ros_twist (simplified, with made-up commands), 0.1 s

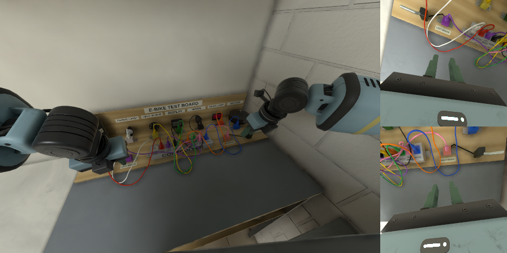R 490 -260 179, 33 13 -93, 34 -94 -1, 27. L 381 207 179, 34 9 -93, 32 -95 3, 27. Base. Head -4 40. Camera 135 -6 522, 77 -5 -64, -7 -100 0

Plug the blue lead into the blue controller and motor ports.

right_twist: {linear: {x: -0.080, y: 0.034, z: -0.002}, angular: {x: -0.04, y: 0.06, z: -0.12}}
right_gripper: {position: 0.027}
left_twist: {linear: {x: -0.083, y: 0.133, z: -0.003}, angular: {x: 0.00, y: 0.10, z: 0.10}}
left_gripper: {position: 0.027}
cmd_vel: {linear: {x: 0.000, y: 0.000}, angular: {z: 0.00}}
head: {pan: 0.00, tilt: 0.00}
